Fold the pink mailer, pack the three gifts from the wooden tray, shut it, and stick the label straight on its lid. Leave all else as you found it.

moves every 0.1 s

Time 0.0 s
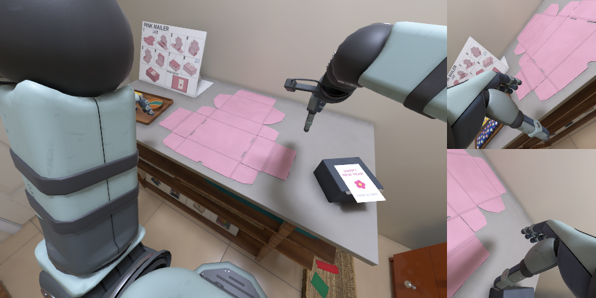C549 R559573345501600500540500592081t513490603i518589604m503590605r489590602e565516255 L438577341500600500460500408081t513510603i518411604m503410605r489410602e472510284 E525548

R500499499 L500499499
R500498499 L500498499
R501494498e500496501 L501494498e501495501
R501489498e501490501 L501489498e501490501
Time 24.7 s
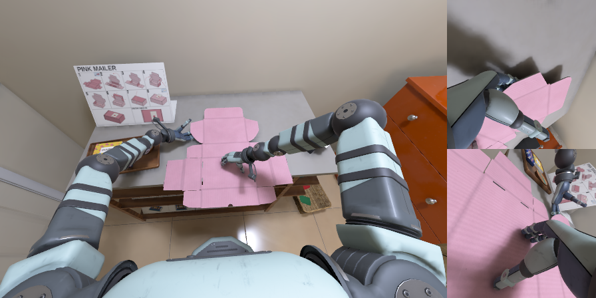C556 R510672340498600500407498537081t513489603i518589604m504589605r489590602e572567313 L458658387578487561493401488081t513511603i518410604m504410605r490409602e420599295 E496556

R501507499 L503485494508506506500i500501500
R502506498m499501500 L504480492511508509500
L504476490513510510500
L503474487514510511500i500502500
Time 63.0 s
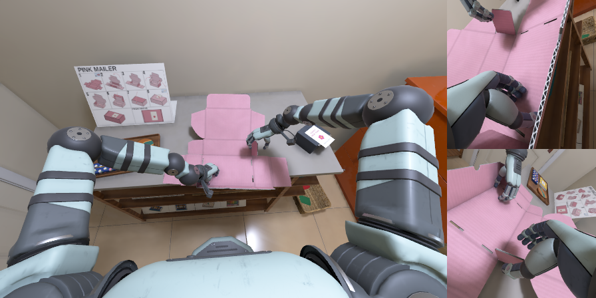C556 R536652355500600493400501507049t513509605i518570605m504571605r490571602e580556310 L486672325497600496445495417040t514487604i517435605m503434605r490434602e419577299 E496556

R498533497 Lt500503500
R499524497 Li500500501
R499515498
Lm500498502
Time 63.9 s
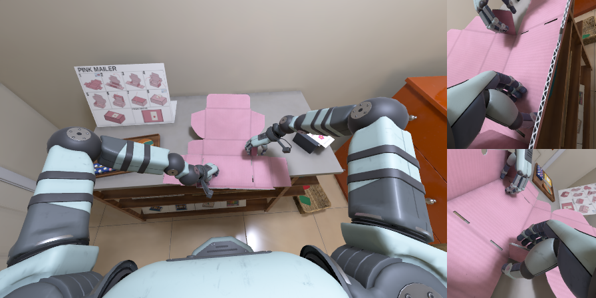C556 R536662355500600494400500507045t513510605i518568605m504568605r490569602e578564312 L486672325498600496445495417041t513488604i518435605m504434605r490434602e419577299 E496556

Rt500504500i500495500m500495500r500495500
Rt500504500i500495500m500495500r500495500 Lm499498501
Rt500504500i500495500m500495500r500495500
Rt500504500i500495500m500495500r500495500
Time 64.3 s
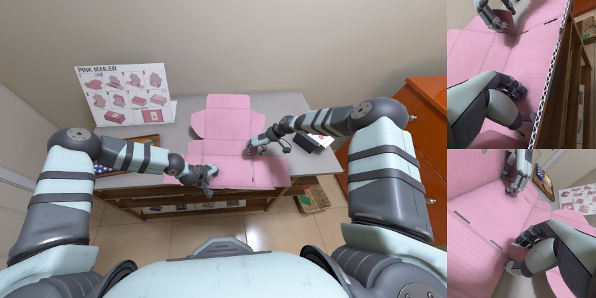C556 R536662355500600494400500507035t513515605i518562605m504562605r490563602e578564312 L486672325498600496445495417041t512488604i518435605m503434605r490434602e419577299 E496556

Rt500504500i500495500m500495500r500495500 Lt500501501
Rt500504500i500495500m500495500r500495500
Rt500504500i500495500m500495500r500495500
Rt500505500i500495500m500495500r500495500 Lt500501500i500499500
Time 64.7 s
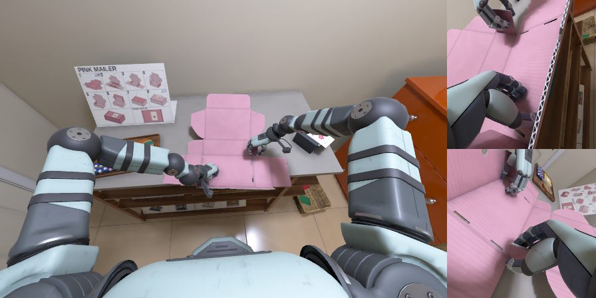C556 R536662355500600494400500507024t513519605i518556605m504557605r490557602e578564312 L486672325498600496445495417041t512487605i518435605m503434605r490434602e419577299 E496556

Rt500505500i500495500m500495500r500495500
Rt500505500i500495500m500495500r500495500
Rt500505500i500495500m500495500r500495500 Lt501501500
Rt500505500i500494500m500495500r500495500 Li501499501
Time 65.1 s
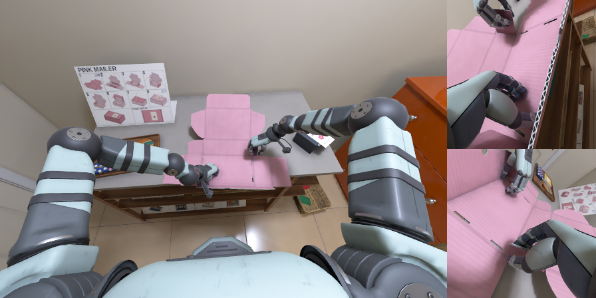C556 R536662355500600494400500507013t513525605i518550606m504551605r490551602e578564312 L486672325498600496445495417041t512487605i517435605m503434605r490434602e419577299 E496556

Rt500505500i500494500m500495500r500495500 Lm500498502
Rt500505500i500494500m500495500r500494500
Rt500506500i500495500m500494500r500494500
Rt500506498i500497498m500499499r500498499 Li501498500
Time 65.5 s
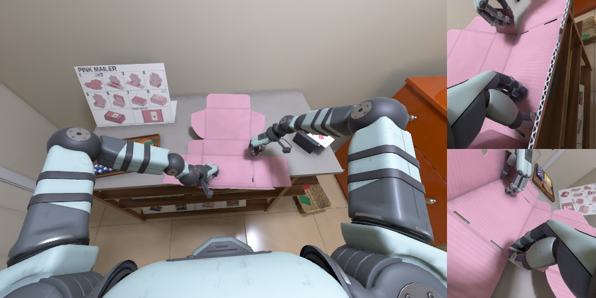C556 R536662355500600494400500507004t513528605i518544606m504545606r489547603e578564312 L486672325498600496445495417041t512487605i518435606m503434605r490434602e419577300 E496556

Rt501516494i499492496m500497498r500495498 L497507496t501500500
Rt503526487i499488493m500495495r501493497
Rt503526487i499488494m500492496r501493497 Lm499499501
Rt504526488i499487494m501491496r502492497 Li500499500
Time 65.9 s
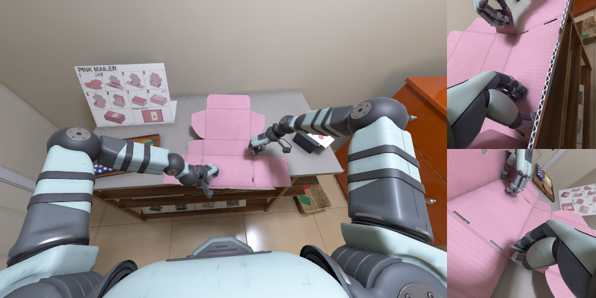C556 R536662355500600494400500506000t512532604i516541604m503545605r489547603e578564312 L486672325498600496445495417041t512487605i518434606m503434605r490434602e419577299 E496556

Rt504525488
Lt501501499
Rm500492496
hold
hold
Lt500500501m500500501
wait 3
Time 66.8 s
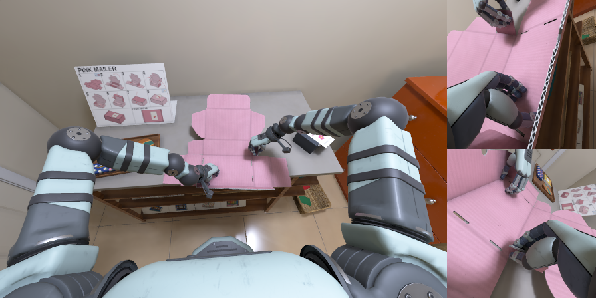C556 R536662355500600494400500506000t513531604i519540604m505544605r490547603e578564312 L486672325498600496445495417040t513487605i518434605m503434605r490434602e419577299 E496556

hold
Li499500500
Rt505525488
hold
Lt500501500m500501501
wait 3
R500500497502501500500
R500501495504501500500
R499502492508501500500
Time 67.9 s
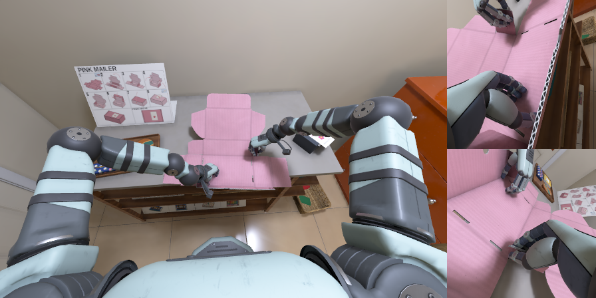C556 R536662354499600498400500507000t513531604i519540604m505544605r490547603e579563311 L486672325498600496445495417040t513487605i518434605m503434605r490434602e419577299 E496556

R499503489511500499500e509493495 Lm501501501
R498505487512500499500e509494495
R498507486512501499500
R498509487513501500500
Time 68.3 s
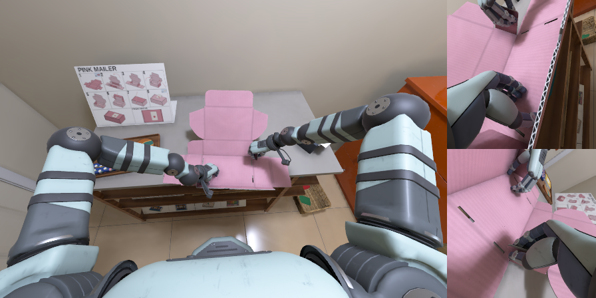C556 R535664350500599516400499507000t513531604i519540604m505543605r490546603e582560310 L486672325498600496445495417040t513487605i517434605m504434605r490434602e419577299 E496556

R498510487513501500500
R499512488513501499500
R499513489512500499500
R499513491511500499500i497487493m499494497
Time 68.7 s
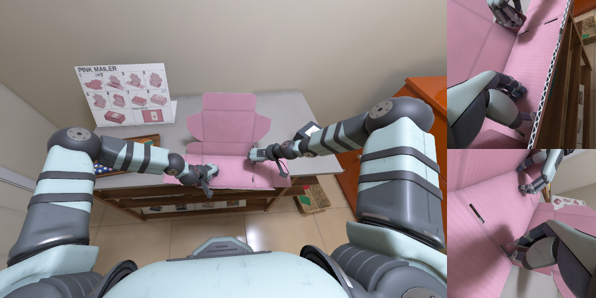C556 R534667347499594535400497506000t513531604i519541604m504543604r490545602e585561309 L486672325498600496445495417040t513487605i517434605m504434605r490434602e419577300 E496556

R500513493510501499500
R500511495506501500500
R501511497503500500500
L497508497
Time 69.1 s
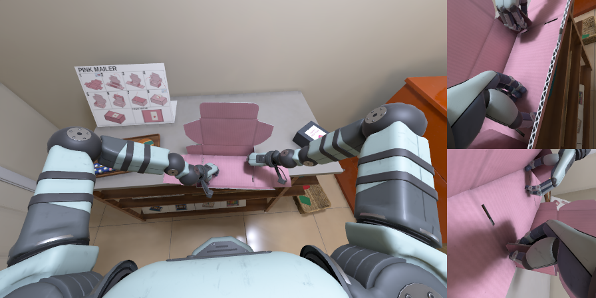C556 R534670346499590543400497505000t513532604i517541604m503543604r490544602e586565310 L486672325498600496445495417040t513487605i517434605m504434605r490434602e419577300 E496556

Li500499500
L497507496i500499500m500501501
R501504501499501500500
hold
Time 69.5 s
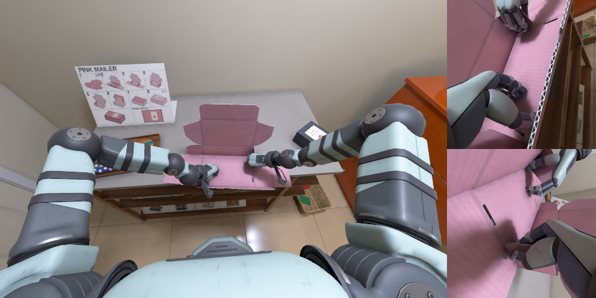C556 R534670346499590543400497505000t513532604i517541604m503543604r490544602e586566310 L486672325498600496445495417040t513487605i517434605m504434605r490434602e419577300 E496556

R502506501
R502509501
R502511501 Lm500502501
R502510502
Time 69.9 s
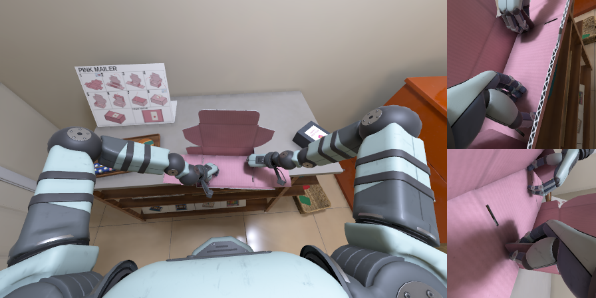C556 R533672346499590543400496505000t513531604i517540604m503543604r490544602e585567310 L486672325497600496445496417041t512487605i517434605m504434605r490434602e419577300 E496556

R502511502m501495498r500496498
R503513502t503526487m501495497 L497508497
R503514502 Li501501500
hold
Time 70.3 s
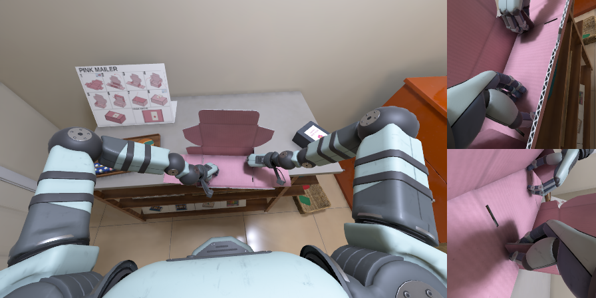C556 R533672347498590543400496505000t512531604i517539604m503542603r490543601e585568311 L486673326497600497445496417040t512486605i518434605m504433605r490434602e419578301 E496556

R504515502 Lm499503501
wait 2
L497504503t501502499i499500500m500504501
L497497508498501501500
L497483515498505501500t501501500
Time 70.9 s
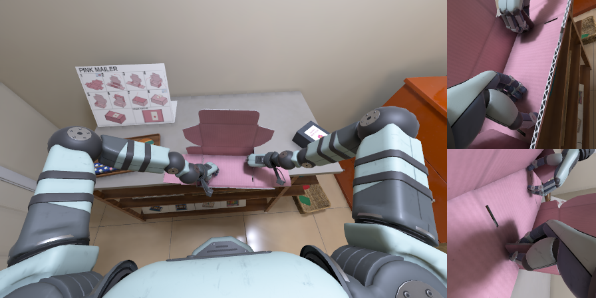C556 R533672347498590543400495506000t512530604i517539604m503542603r490543601e585568312 L486672327497600496445495417040t513487604i518434605m503435606r490434602e419577301 E496556

L497468520499509501500m500501500
L493460520499513500500m500498499
L486460517499516498500i500499500m500496499r500499500e478473487
L472469514499517496500t500504500i500496500m500493499r500495500e466485480
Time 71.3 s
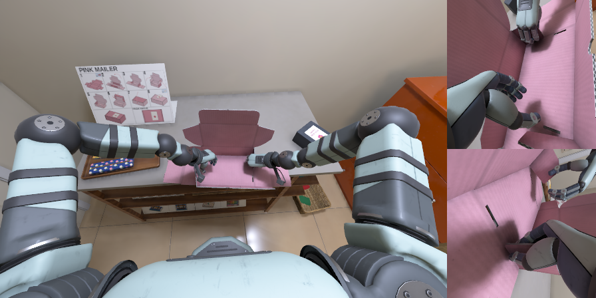C556 R533672347498590543400495506000t512530604i517539603m503542603r490543601e585568311 L482657334497600495431494428041t513488604i517434605m503436605r490434602e414565298 E496556

L459480511499516494500t499507500i500492500m500491500r500492500
L452486509499515492500t499510500i500490500m500489500r500490500
L452490509498514492500t500512500i500489500m500489500r500489500
L454497512498511493500t500512500i500489500m500488500r500489500
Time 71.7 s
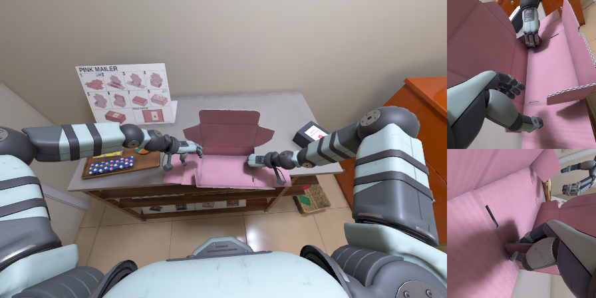C556 R534672347499590543400496506000t512530604i517539603m503542603r490543601e586568311 L464650337506600494417502445061t512497605i517424605m503424605r490423602e400563287 E496556

L455504516498507495500t500512499i500489499m500489500r500488500
L456511518497503496500t500510499i500491499m500490500r500492500
L458514519497501497500i500494499r500494500
L460515523496499497500
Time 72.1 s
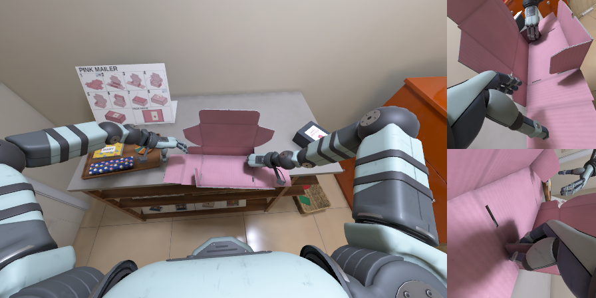C556 R533672347499590543400496506000t512530604i517539603m503542603r490543601e586568311 L448652342512599491413506450081t513509604i518412605m503412606r489412603e396567284 E496556

L466515527495498497500
L486514535492495497500
L509513537491493497500
L529514523493495499500
